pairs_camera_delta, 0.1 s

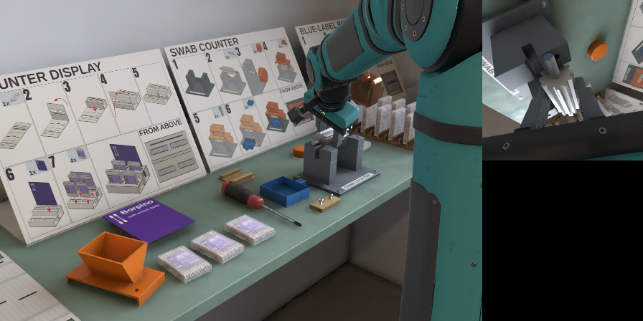R 194 -53 1185, 11 56 82, -67 -57 47, 35. Camera 500, 0 -92 -39

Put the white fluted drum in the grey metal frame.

position x=+8 y=+2 z=-9 rotation rx=+0.0 ry=+0.1 rz=+0.0 grip=-10
